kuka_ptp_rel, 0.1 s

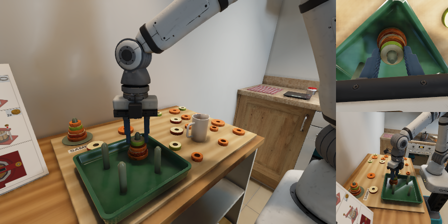R joints -35 22 103 0 55 69, 475 291 75, -1 0 -100, -56 -83 1, 39. Torso joints 457. Base. Camera 120 501 306, 69 -63 -34, -66 -75 4

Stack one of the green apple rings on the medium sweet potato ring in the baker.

PTP_REL {A1 0.00, A2 0.15, A3 0.00, A4 0.00, A5 -0.12, A6 0.00}
GRIP(53.7)
